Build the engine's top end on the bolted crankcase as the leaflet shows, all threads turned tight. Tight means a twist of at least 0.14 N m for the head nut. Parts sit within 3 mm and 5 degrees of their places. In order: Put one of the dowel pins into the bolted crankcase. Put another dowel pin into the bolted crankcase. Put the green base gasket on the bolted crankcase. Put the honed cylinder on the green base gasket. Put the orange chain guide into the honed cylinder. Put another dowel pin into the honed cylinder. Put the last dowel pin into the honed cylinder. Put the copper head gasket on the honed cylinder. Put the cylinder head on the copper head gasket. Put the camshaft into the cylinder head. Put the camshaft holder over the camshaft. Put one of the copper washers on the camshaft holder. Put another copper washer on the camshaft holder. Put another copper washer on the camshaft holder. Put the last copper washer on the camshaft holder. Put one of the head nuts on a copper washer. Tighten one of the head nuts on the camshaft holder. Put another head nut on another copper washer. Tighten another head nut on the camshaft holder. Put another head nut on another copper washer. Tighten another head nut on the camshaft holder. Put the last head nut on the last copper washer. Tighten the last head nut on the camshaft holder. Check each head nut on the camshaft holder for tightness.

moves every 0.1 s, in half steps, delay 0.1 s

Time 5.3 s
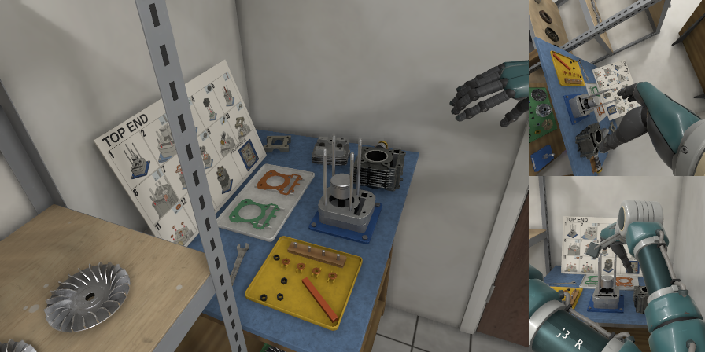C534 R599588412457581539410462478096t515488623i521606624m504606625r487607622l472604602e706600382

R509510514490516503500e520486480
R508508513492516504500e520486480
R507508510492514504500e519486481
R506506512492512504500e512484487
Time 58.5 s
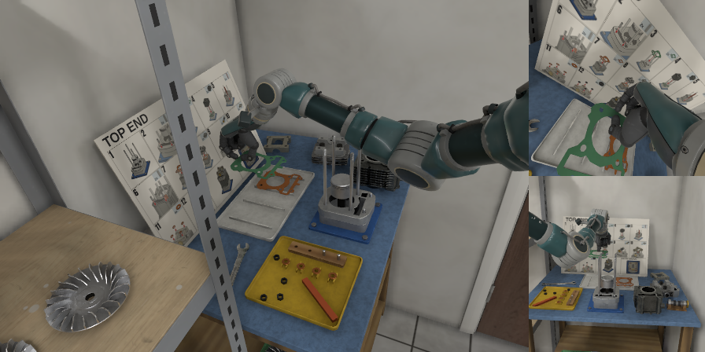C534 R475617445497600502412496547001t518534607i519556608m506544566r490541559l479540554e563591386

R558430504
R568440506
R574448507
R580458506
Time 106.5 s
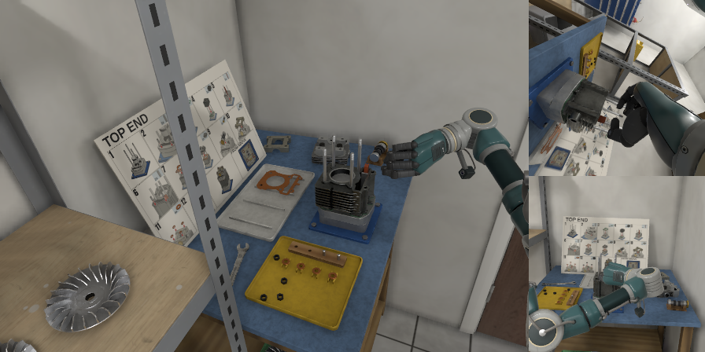C534 R556620427412526539457493410010t517529606i518564608m506544574r490540566l478539560e614625353

R414482426465542459500t501502499i501496499m500500499r500500499l500500499
R400494434460544462500t500499501i500501501m500500501r500500501l500500501
R396510443457546468500
R399526450456544472500
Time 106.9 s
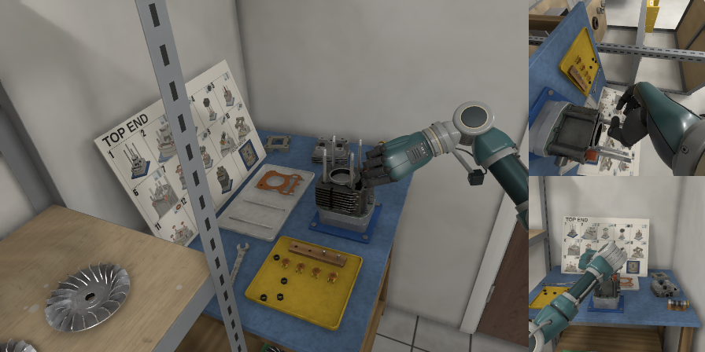C534 R542618412438560551430489429006t518532605i518561607m506543573r490540565l479539559e618627343

R408546455461536479500e465512514
R421566462470526487500e456522496
R438588471483514493500e464524471
R457600478e477522457
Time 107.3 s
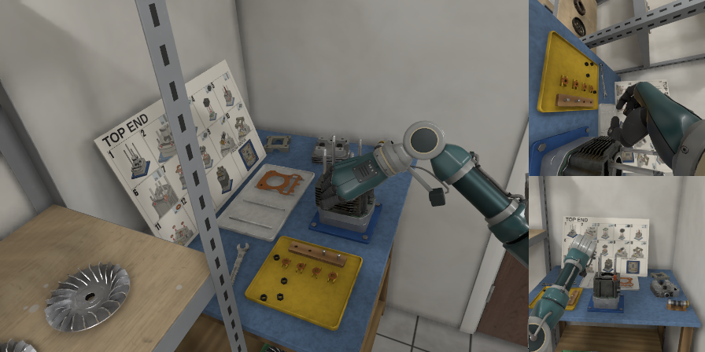C534 R523628403463582544412485454007t518531606i518563608m506543574r490540566l479539560e612630345

R476592486e487518457
R489576492500500500500
R496548497
R500522498
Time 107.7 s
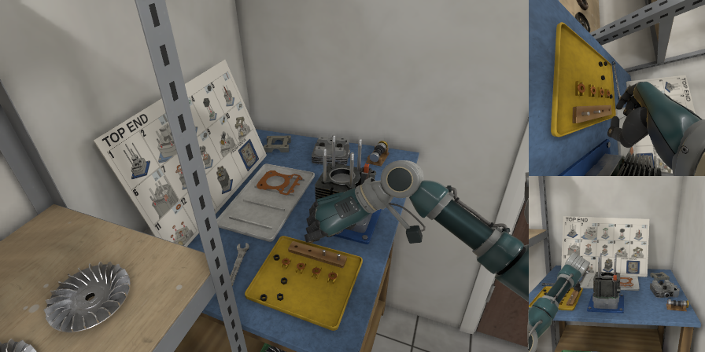C534 R517647400465584542411485457007t518531606i518563608m506543574r490540566l479539560e608633337

hold
hold
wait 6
R499504494500502500500
R497508491500504500500
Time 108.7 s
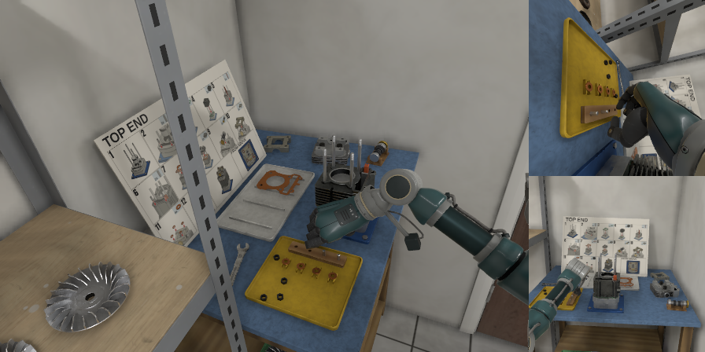C534 R517650400465584542411485457007t518531606i518563608m506543574r490540566l479539560e608634336

R497508491
R499506494
R501508496
R501508496
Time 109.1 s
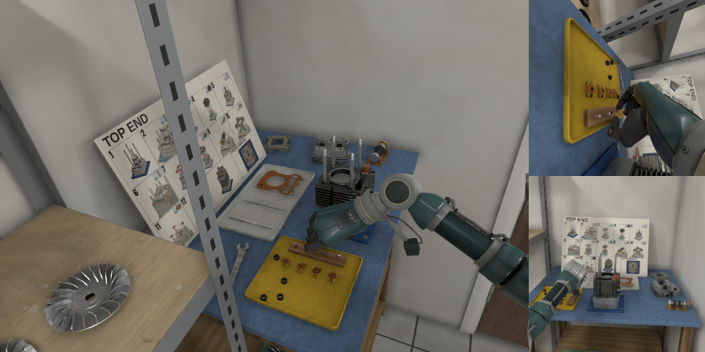C534 R517652399466584543410485458007t518531606i518563608m506543574r490540566l479539560e608634334

R500510498
R500514498
R500516498
R500512498
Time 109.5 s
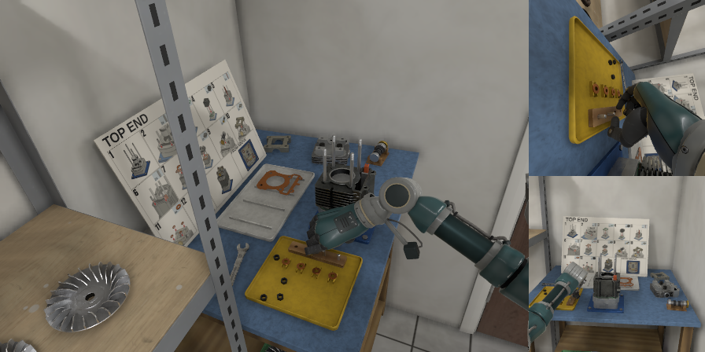C534 R517654398466584543410485458007t518531606i518563608m506543574r490540566l479539560e608634333

R500506498
hold
R498500498
hold
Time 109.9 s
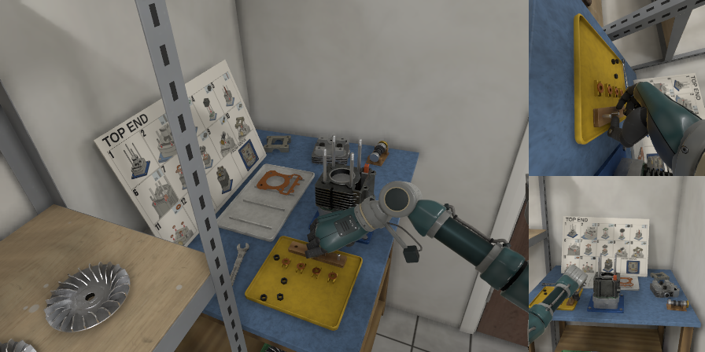C534 R517656398466584543410485458007t518531606i518563608m506543574r490540566l479539560e608634332

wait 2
Rt500505500i500495500
hold
Ri501495500
Ri501495500
Ri501495500
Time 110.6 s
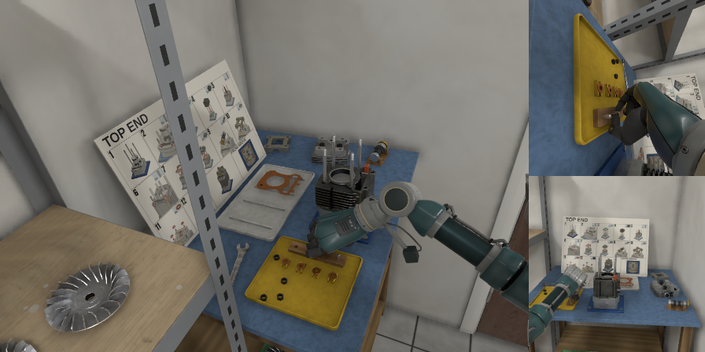C534 R517656398466584543410485458000t518536606i518558608m506543574r490540566l479539560e608634332

Rt500501500i500495500
Rt500499499i500499499
Rt500501498i500498498m500500498r500500498l500500498
Rm500500497r500500497
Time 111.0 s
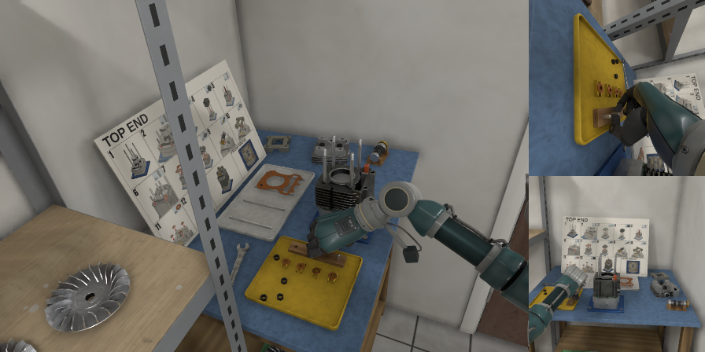C534 R517656398466584543410485458000t518535607i519554609m506543574r490540566l479539560e608634332

Rt500504499i500497499m500500497l501500497
Rm500500497r500500497
Rm500500497r500500497l501501498
Rm500500497l500500498
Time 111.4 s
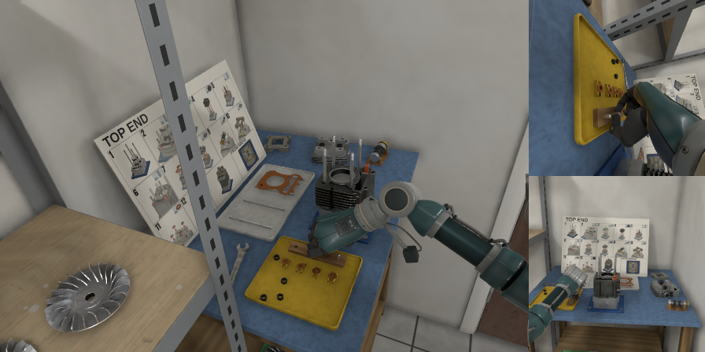C534 R517656398466584543410485458000t518536606i519554608m507544571r490540563l479539557e608634332

R500496498m500500497r500501498l500501498
R500490498r500501498
R500484498
R500482498
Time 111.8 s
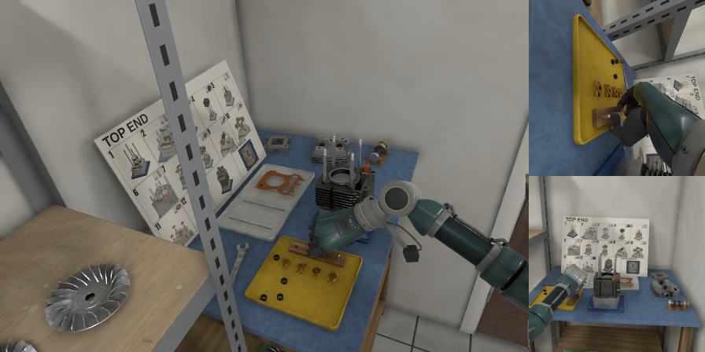C534 R517655398466584543410485458000t517536606i519554608m507544567r490541560l479540554e608634333

R500474498500496500500
R504458501500490500500e503492527
R515436505500480500500e512484549
R529414509500470500500e524470571
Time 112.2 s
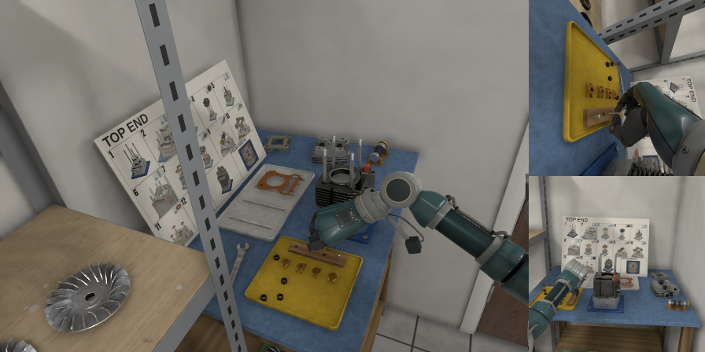C534 R517649398465584542412485455000t517536606i519554608m507544567r490541559l479541554e609633336

R544404514500464500500e530458583
R557404520500462500500e531452579
R569414524498462500500e528452572
R578422530498462500500
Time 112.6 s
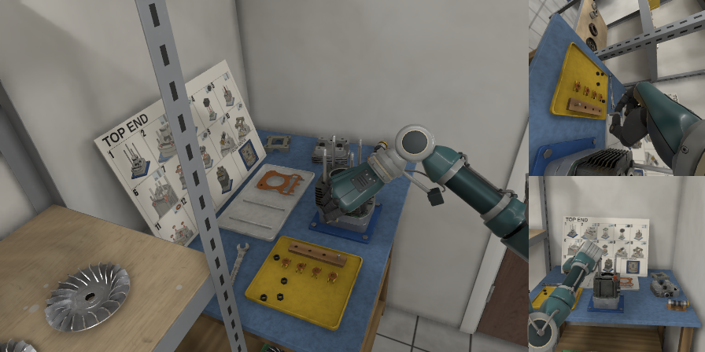C534 R526630401455583532425485435000t517536606i519554608m507544567r490541559l479541554e615625351

R580438543498462500500
R579458557500462500500e525434567
R555488558500464500500e521432563
R512518547500472498500e500452555
